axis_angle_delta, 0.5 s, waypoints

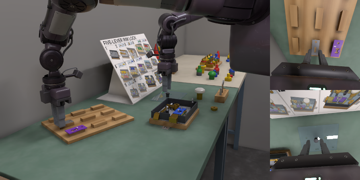R 539 -95 897, 0 0 -100, 38 -92 0, 34. L 534 414 884, 0 -1 -100, -100 -3 0, 24. Base. Camera -214 708 1208, 74 -61 -28, -64 -77 -2

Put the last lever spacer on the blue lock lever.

right position: 0.0 0.0 0.0
left position: -0.7 -1.2 2.4; rotation: 0.48 -0.05 0.88 0.8; gripper: 0.0
base: 0.0 0.0 0.0
